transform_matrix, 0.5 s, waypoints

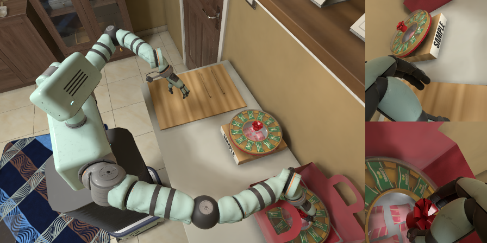R 647 -557 79, -1 -6 -100, 46 -88 4, 29, tips 14 20 103, 15 63 105, 3 59 104. L 462 101 163, 0 0 -100, -64 77 0, 54, tips 13 -6 104, 17 -72 105, 3 -73 105. Base. Camera 229 -534 955, 20 51 -84, 90 -43 -5
right matrix: 0.886 0.464 -0.011 0.647 0.463 -0.885 -0.055 -0.557 -0.035 0.044 -0.998 0.079; gripper: 0.029; thumb: 0.014 0.020 0.103; index: 0.015 0.063 0.105; middle: 0.003 0.059 0.104
left matrix: -0.769 -0.639 0.003 0.462 -0.639 0.769 -0.001 0.101 -0.002 -0.003 -1.000 0.163; gripper: 0.054; thumb: 0.013 -0.006 0.104; index: 0.017 -0.072 0.105; middle: 0.003 -0.073 0.105
base: 0.000 0.000 0.000

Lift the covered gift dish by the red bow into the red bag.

right matrix: 0.886 0.464 0.002 0.647 0.464 -0.886 0.002 -0.557 0.003 0.000 -1.000 0.083; gripper: 0.061; thumb: 0.012 0.002 0.104; index: 0.017 0.076 0.105; middle: 0.003 0.074 0.105
left matrix: -0.769 -0.639 0.003 0.462 -0.639 0.769 -0.002 0.101 -0.001 -0.004 -1.000 0.163; gripper: 0.055; thumb: 0.013 -0.005 0.104; middle: 0.003 -0.072 0.105
